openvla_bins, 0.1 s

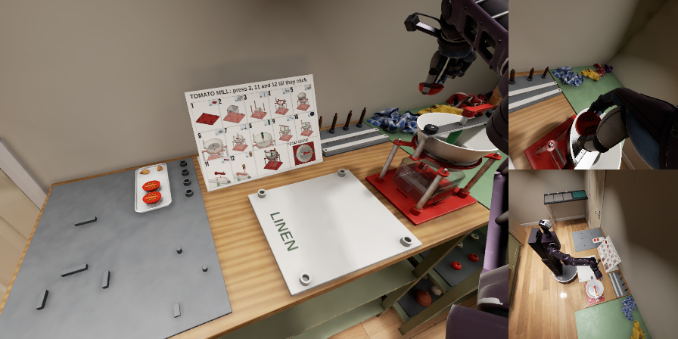R 419 -198 545, 1 74 68, 77 -44 47, 37, tips 13 13 104, 20 61 105, 5 64 105, -9 36 47, -18 34 43. Base. Head -14 41. Camera 530, 0 -75 -66

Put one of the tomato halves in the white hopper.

128 128 128 128 128 128 71 128 128 128 128 128 128 128 128 128 128 128 128 128 128 128 127 126 121 128 128
